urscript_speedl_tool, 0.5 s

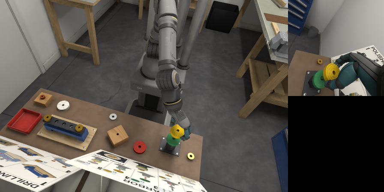R 182 593 332, 0 100 0, 56 0 -83, 48, tips 13 9 105, 20 69 105, 6 69 105. Base. Camera 740, 7 77 64, 100 -9 0

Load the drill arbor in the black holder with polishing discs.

speedl(in_tool([-0.001, -0.005, 0.036, 0.00, 0.00, 0.00]), a=5)
rq_move(152)
set_thumb([0.000, 0.000, 0.000])
set_index([0.000, 0.000, 0.000])
set_middle([0.000, 0.000, 0.000])
set_base([0.000, 0.000, 0.000])
